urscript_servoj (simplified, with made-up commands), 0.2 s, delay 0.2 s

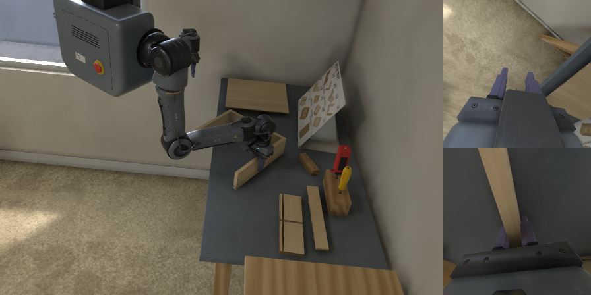R joints -2 0 27 97 8 -96 -32, 375 -434 32, 0 0 -100, 5 100 0, 19. L joints 45 -9 -9 44 64 -91 6, 624 183 125, 0 -1 -100, 84 -54 0, 40. Torso joints 531. Base. Camera -876 -1105 1192, 65 45 -61, 62 -78 8
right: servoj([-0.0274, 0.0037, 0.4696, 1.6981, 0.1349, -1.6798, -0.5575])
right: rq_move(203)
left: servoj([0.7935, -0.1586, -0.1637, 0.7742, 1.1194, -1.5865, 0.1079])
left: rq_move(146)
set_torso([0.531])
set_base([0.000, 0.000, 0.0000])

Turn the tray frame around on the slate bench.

right: servoj([-0.1462, -0.0130, 0.3531, 1.8188, 0.3381, -1.6902, -0.2041])
right: rq_move(255)
left: servoj([0.7949, -0.1599, -0.1613, 0.7721, 1.1166, -1.5834, 0.1099])
set_base([0.000, 0.000, -0.0001])
